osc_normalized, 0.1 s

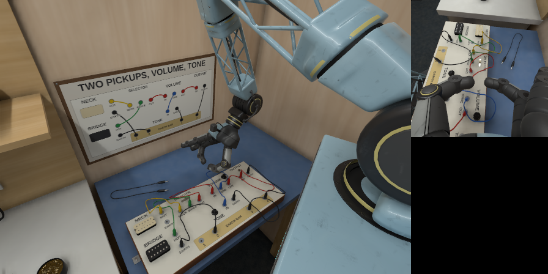R 497 -158 164, 21 64 -74, 95 -31 0, 19, tips 0 -22 158, 30 123 159, 0 20 160, -30 124 157. Base. Camera 182 341 724, 44 -68 -59, -84 -55 2

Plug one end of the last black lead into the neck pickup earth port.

[0.084, 0.043, 0.003, -0.079, 0.033, -0.067, 0.76, 0.000, 0.000, 0.000, 0.000, 0.000, 0.000, 0.000, 0.000, 0.000, 0.000, 0.000, 0.000, 0.000, 0.000, 0.000]
